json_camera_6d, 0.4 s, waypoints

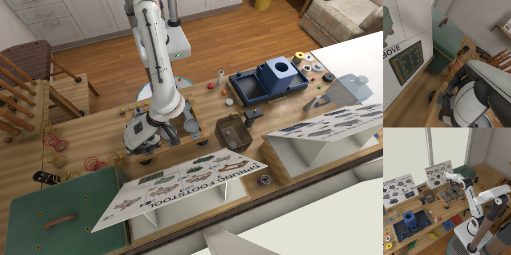R -185 94 730, 2 45 90, -94 30 -13, 2, tips 24 49 154, 26 81 156, 10 64 92, -15 60 81, -31 59 74. Base. Camera 798, -2 -46 -89
{"arm": {"position": [-0.185, 0.094, 0.730], "rotation": [0.327, 0.843, -0.426, -0.945, 0.301, -0.129], "gripper": 0.002, "thumb": [0.024, 0.049, 0.154], "index": [0.026, 0.081, 0.156], "middle": [0.010, 0.064, 0.092], "ring": [-0.015, 0.060, 0.081], "little": [-0.031, 0.059, 0.074]}, "base": [0.000, 0.000, 0.000]}

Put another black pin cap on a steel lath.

{"arm": {"position": [-0.184, 0.096, 0.737], "rotation": [0.327, 0.844, -0.426, -0.945, 0.301, -0.129], "gripper": 0.001, "thumb": [0.024, 0.052, 0.153], "index": [0.026, 0.078, 0.155], "middle": [0.010, 0.063, 0.092], "ring": [-0.015, 0.060, 0.081], "little": [-0.030, 0.059, 0.074]}, "base": [0.000, 0.000, 0.000]}
